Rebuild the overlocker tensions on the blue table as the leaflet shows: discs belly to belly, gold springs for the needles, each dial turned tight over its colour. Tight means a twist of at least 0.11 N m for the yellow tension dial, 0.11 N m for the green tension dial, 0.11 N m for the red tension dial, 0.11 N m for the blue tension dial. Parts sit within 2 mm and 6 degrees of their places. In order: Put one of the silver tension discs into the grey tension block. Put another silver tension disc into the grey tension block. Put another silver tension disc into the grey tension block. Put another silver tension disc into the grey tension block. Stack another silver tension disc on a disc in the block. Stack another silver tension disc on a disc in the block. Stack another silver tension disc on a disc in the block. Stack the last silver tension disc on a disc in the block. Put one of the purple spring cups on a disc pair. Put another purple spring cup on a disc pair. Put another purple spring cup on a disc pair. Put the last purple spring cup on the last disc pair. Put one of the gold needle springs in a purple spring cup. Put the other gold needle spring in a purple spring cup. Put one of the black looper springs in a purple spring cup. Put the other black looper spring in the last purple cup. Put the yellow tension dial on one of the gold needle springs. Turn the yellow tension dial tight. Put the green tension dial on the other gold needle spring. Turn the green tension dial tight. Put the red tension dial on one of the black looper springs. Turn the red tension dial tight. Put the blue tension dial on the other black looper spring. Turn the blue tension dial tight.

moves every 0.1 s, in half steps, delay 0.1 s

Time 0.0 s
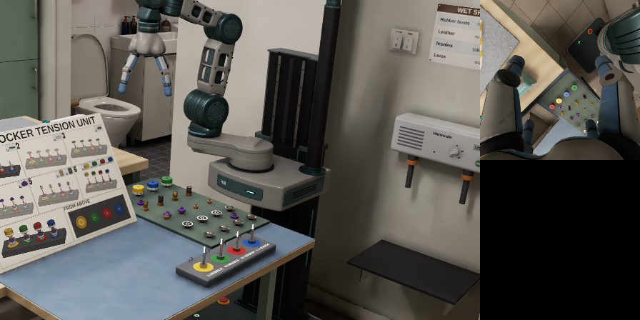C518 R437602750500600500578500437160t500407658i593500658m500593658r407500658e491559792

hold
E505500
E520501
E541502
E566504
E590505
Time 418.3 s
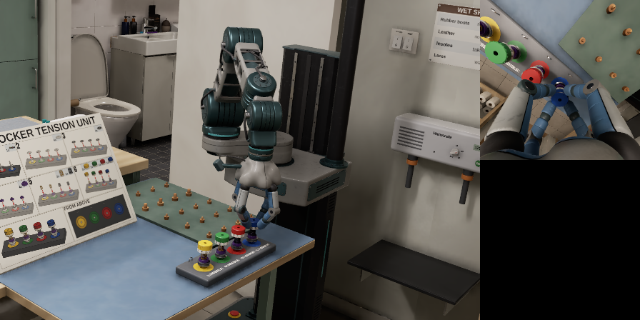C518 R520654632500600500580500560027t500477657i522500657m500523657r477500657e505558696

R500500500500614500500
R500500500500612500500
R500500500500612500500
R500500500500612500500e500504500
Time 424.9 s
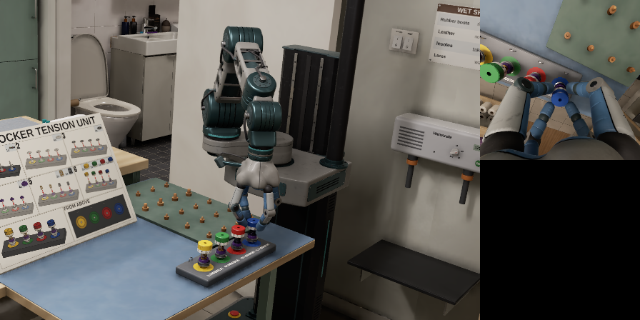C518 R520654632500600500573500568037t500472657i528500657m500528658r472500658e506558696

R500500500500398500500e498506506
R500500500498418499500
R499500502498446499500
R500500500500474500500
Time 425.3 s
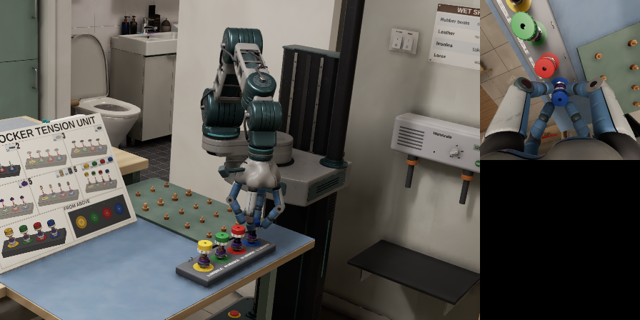C518 R520654632501600500515500599037t500472657i528500657m500528658r472500658e505559696

hold
R500500500
hold
Rt500505500i495500500m500494500r506500500
hold
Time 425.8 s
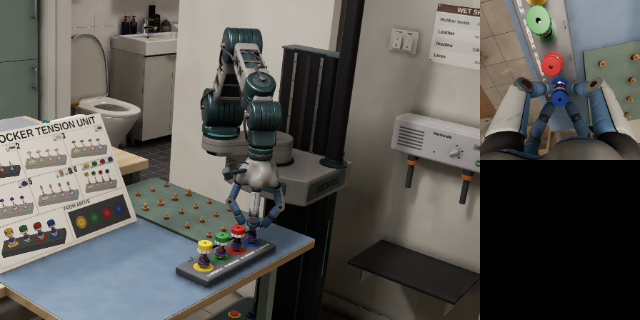C518 R520654632500600500509500600037t500472657i528500657m500528658r472500658e505559696

R500502500t500505500i495500500m500494500
Rt500505500i495500500m500494500r506500500
Rt500499500i495500500m500499499r501500499
Rt500502499i496500498m500494497r505500498
Rt500506497i492500496m500489495r510500495
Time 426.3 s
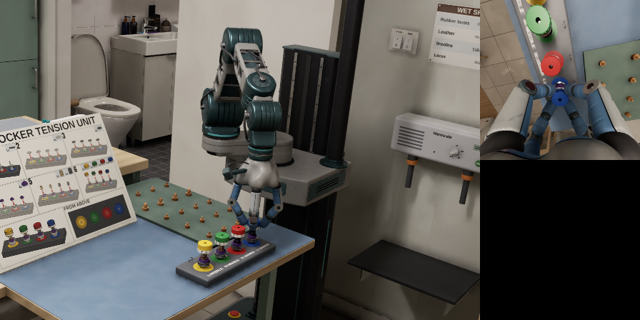C518 R520654632500600500509500600028t500476658i523500658m500523658r476500658e505559696

Ri493500496m500490496r510500496
R500500500500504500500t500504498i494500497m500492497r507500497
R500500500500526500500
R500500500500552500500
R500500500500580500500r508500497
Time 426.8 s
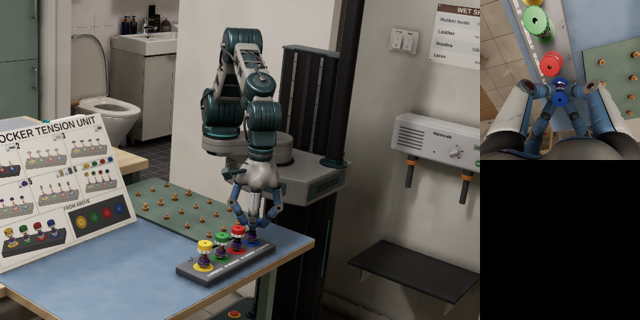C518 R520654632500600500521500598027t500477657i523500657m500523658r477500658e505559696

R500500500500602500500t500505498i493500497m500491496
R500500500500612500500i492500497m500490496r509500496
R500500500500614500500t500506498r510500496
R500500500500614500500e500504500
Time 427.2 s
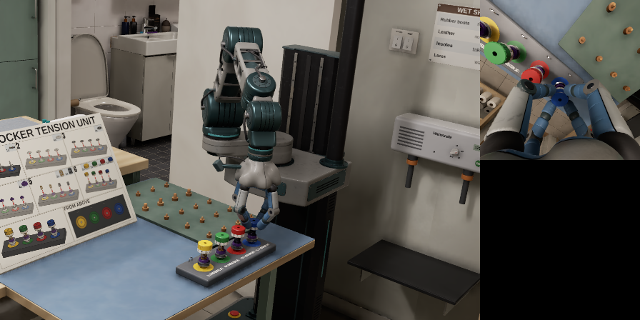C518 R520654632501600500581500559027t500477657i523500657m500523658r477500658e505558696

R500500500502614501500i492500496
R500500500502614501500i491500496m500489495
R500500500500614500500
R500500500500614500500
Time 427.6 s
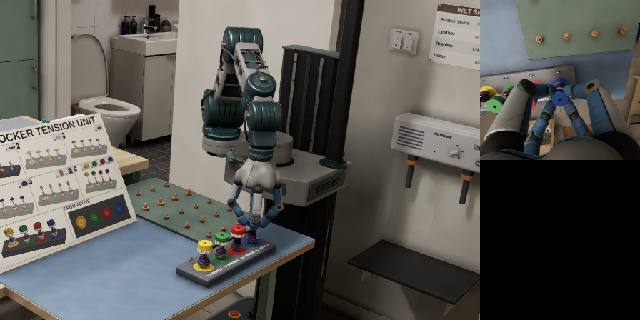C518 R520654632500600500598500481026t500477657i523500657m500522658r477500658e506558696

R500500500500614500500
R500500500500614500500
R500500500500614500500e499502502
R500500500501614498500
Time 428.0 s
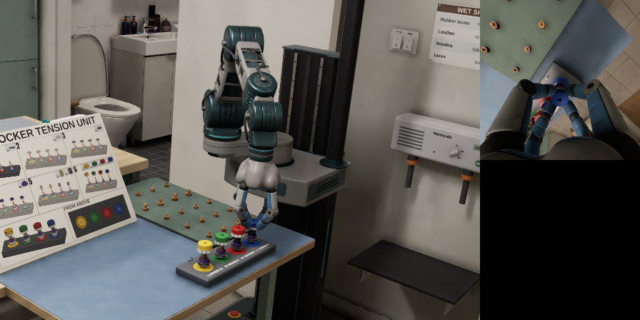C518 R520654632500600500553500415026t500477657i523500657m500522658r477500658e506558696

R499498502501614498500
R500500500500614500500
R500500500500614500500
R500498500500614500500
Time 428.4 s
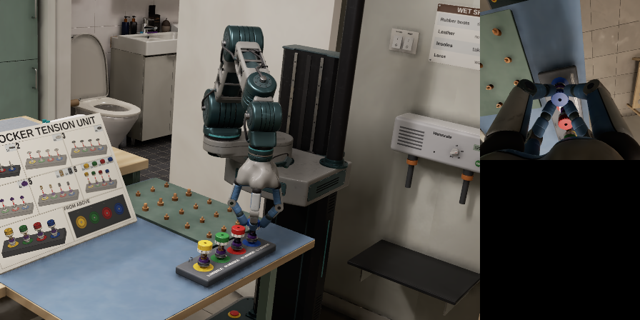C518 R520654632500600500473500404026t500477657i523500657m500522658r477500658e506557695

R500498500500614500500e499502502
R500498500500614500500
R499498502498614499500
R500500500500614500500
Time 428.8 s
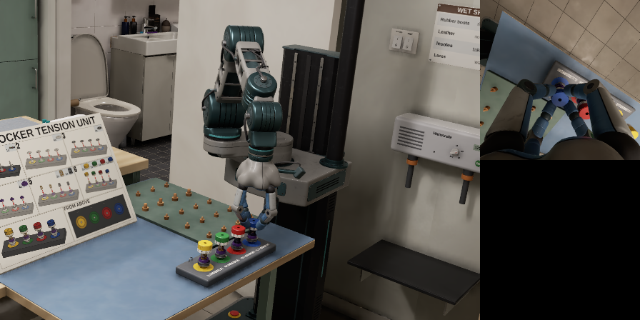C518 R520654632500600500411500454026t500477657i523500657m500522658r477500658e506557695

R500498500500614500500
R500498500500614500500
R500498500500612500500
R500498500500594500500e499502502
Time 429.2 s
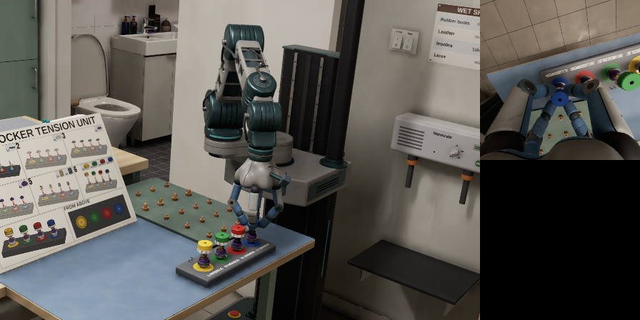C518 R520654632500600500406500533026t500477657i523500657m500522658r477500658e506556695

R500498500500572500500
R500498500499540502500
R500500500499516502500m500490496
hold
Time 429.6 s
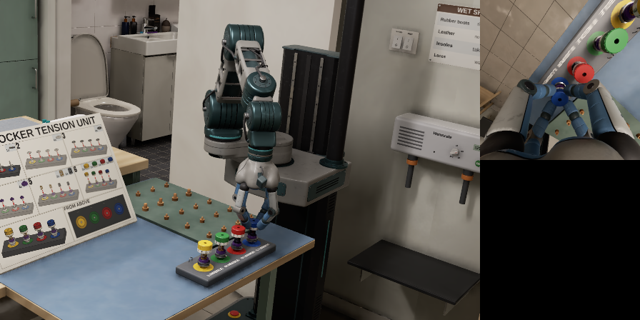C518 R520654632500600500428500569027t500477657i523500657m500522658r477500658e506556695

hold
Rt500504498i494500497m500492497r507500497
Rt500501499i498500499m500497499r503500499
Rt500499500i501500500m500501500r499500500
Rt500497500i503500500m500503500r497500500
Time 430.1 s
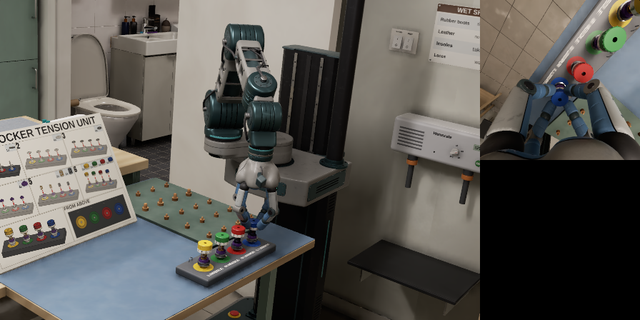C518 R520654632500600500428500570028t500476657i524500657m500523658r476500658e506556695

Rt500495500i505500500m500505500r495500500
Rt500494500i506500500m500507499r494500499
Rt500497500i504500500m500505499
Rm500502500r498500500
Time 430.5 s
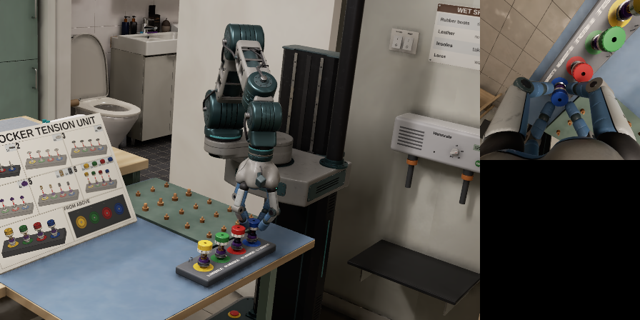C518 R520654632500600500429500570040t500470657i529500657m500529657r471500657e506556695

R500498500
R500488500
R500476500
R498456503
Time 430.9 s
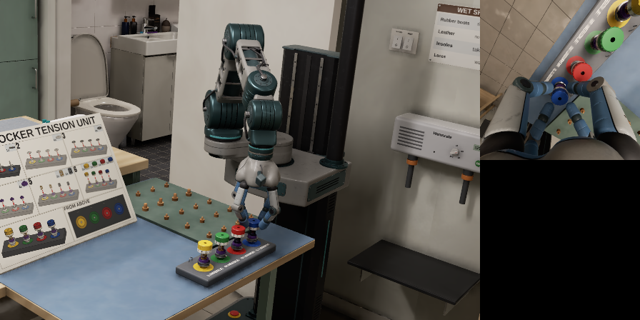C518 R520652632500600500429500570040t500470657i530500657m500529658r470500658e506556696

R492442507
R481432518
R468434531
R452446544
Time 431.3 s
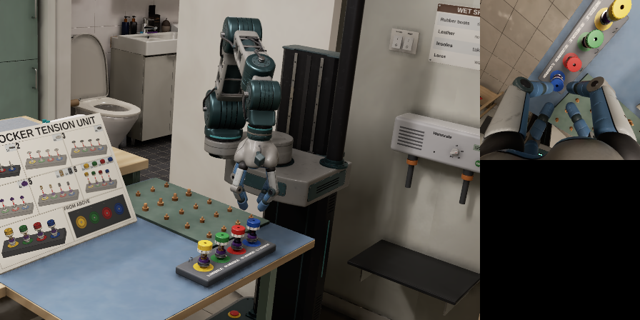C518 R517639636500600499429500570040t500470657i530500657m500529658r470500658e503551703

R443460552
R438476555
R437486557
R435494558
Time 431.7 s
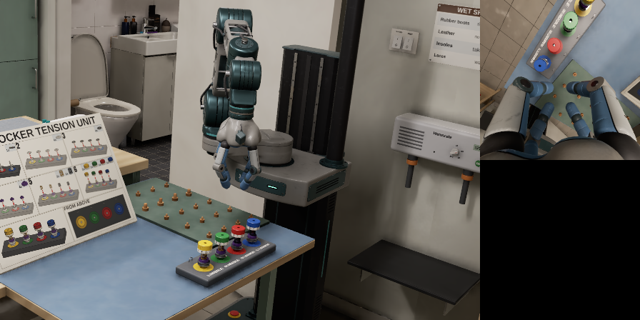C518 R504633647500600499429500570040t500470657i530500657m500529658r470500658e498548716

R437498560
R439500557
R446500549
R456500539
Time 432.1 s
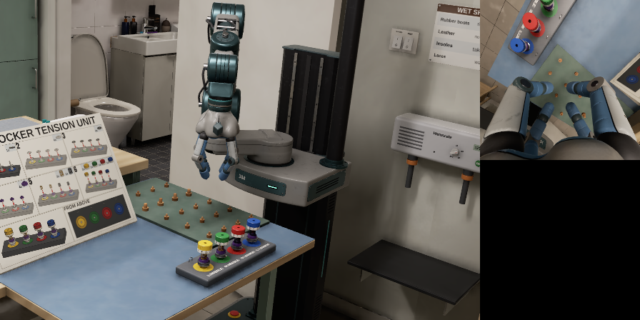C518 R491632658500600499429500570040t500470657i530500657m500529658r470500658e494546727

R466500529
R478500521
R484500513
R490500510
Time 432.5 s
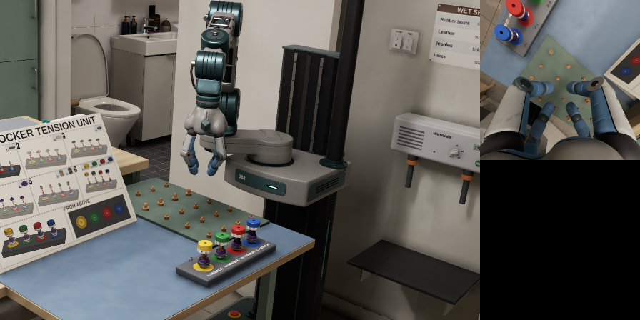C518 R486632663500600500429500570040t500470657i530500657m500529658r470500658e493546732

R492500507
hold
hold
hold
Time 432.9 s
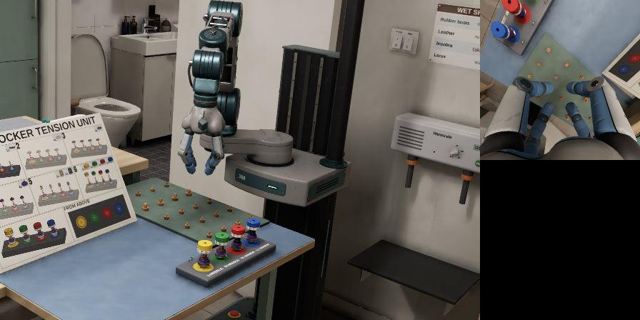C518 R485632664500600500429500570040t500470657i530500657m500529658r470500658e493546732

R500500500
hold
hold
hold
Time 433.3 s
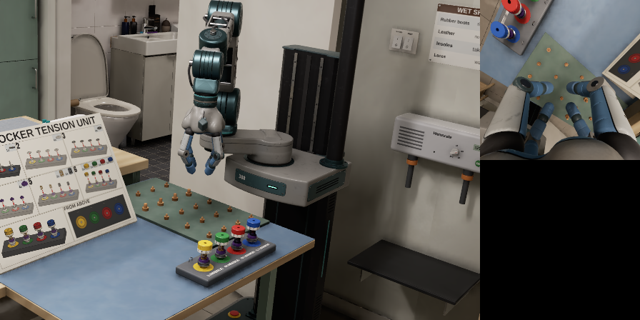C518 R485632664500600500429500570040t500470657i530500657m500529658r470500658e493546732

hold
hold
hold
hold
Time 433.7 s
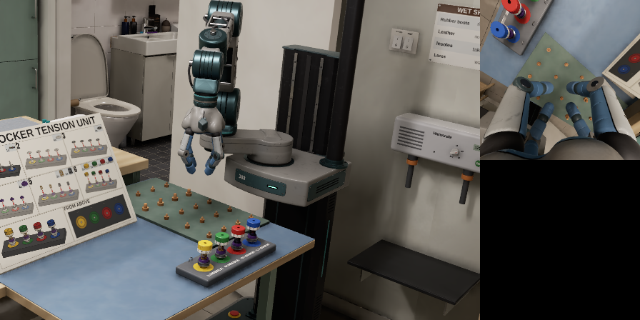C518 R485632664500600500429500570040t500470657i530500657m500529658r470500658e493546732

done
